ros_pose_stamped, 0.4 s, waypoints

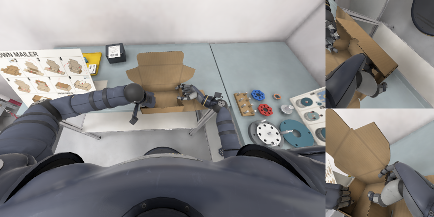R 457 -107 913, -3 98 -21, 100 5 6, 29, tips 26 20 124, 19 83 126, 6 44 73, -10 40 65, -21 39 59. L 414 95 893, 40 47 -78, -6 87 49, 18, tips 16 -26 124, 14 -74 125, 6 -43 71, -10 -41 63, -22 -40 57. Base. Head -2 64. Camera 109 -3 1448, 44 -2 -90, -4 -100 0
right_pose: {position: {x: 0.4573, y: -0.1067, z: 0.9130}, orientation: {x: -0.521, y: -0.576, z: -0.452, w: 0.438}}
right_gripper: {position: 0.0286}
right_thumb: {thumb_x: 0.0263, thumb_y: 0.0199, thumb_z: 0.1240}
right_index: {index_x: 0.0188, index_y: 0.0835, index_z: 0.1258}
right_middle: {middle_x: 0.0063, middle_y: 0.0436, middle_z: 0.0731}
right_ring: {ring_x: -0.0099, ring_y: 0.0405, ring_z: 0.0649}
right_little: {little_x: -0.0211, little_y: 0.0391, little_z: 0.0586}
left_pose: {position: {x: 0.4137, y: 0.0947, z: 0.8928}, orientation: {x: 0.023, y: 0.944, z: 0.256, w: 0.205}}
left_gripper: {position: 0.0175}
left_thumb: {thumb_x: 0.0155, thumb_y: -0.0263, thumb_z: 0.1239}
left_index: {index_x: 0.0139, index_y: -0.0743, index_z: 0.1248}
left_middle: {middle_x: 0.0064, middle_y: -0.0434, middle_z: 0.0708}
left_ring: {ring_x: -0.0097, ring_y: -0.0408, ring_z: 0.0629}
left_little: {little_x: -0.0216, little_y: -0.0398, little_z: 0.0571}
base: {forward: 0.0000, left: 0.0000, turn_left: 0.000}
head: {pan: -0.042, tilt: 1.118}

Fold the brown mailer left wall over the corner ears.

right_pose: {position: {x: 0.4559, y: -0.1079, z: 0.9009}, orientation: {x: -0.522, y: -0.576, z: -0.447, w: 0.442}}
right_gripper: {position: 0.0382}
right_thumb: {thumb_x: 0.0148, thumb_y: 0.0096, thumb_z: 0.1244}
right_index: {index_x: 0.0151, index_y: 0.0843, index_z: 0.1253}
right_middle: {middle_x: 0.0063, middle_y: 0.0436, middle_z: 0.0723}
right_ring: {ring_x: -0.0099, ring_y: 0.0405, ring_z: 0.0650}
right_little: {little_x: -0.0215, little_y: 0.0388, little_z: 0.0577}
left_pose: {position: {x: 0.4157, y: 0.1005, z: 0.8904}, orientation: {x: -0.002, y: 0.966, z: 0.157, w: 0.207}}
left_gripper: {position: 0.0005}
left_thumb: {thumb_x: 0.0155, thumb_y: -0.0309, thumb_z: 0.1232}
left_index: {index_x: 0.0156, index_y: -0.0641, index_z: 0.1247}
left_middle: {middle_x: 0.0064, middle_y: -0.0435, middle_z: 0.0708}
left_ring: {ring_x: -0.0098, ring_y: -0.0409, ring_z: 0.0627}
left_little: {little_x: -0.0207, little_y: -0.0389, little_z: 0.0576}
base: {forward: -0.0003, left: 0.0000, turn_left: 0.000}
